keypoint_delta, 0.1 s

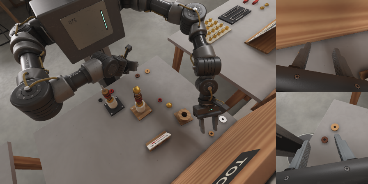R -97 559 527, 19 71 68, 96 0 -27, 53. L 256 634 165, 12 73 -68, -98 -1 -18, 47. Base. Camera 756, -9 85 52, 99 11 0

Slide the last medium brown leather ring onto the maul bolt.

R523553535468501493473500519 L527541507526496492521495509 B500500500
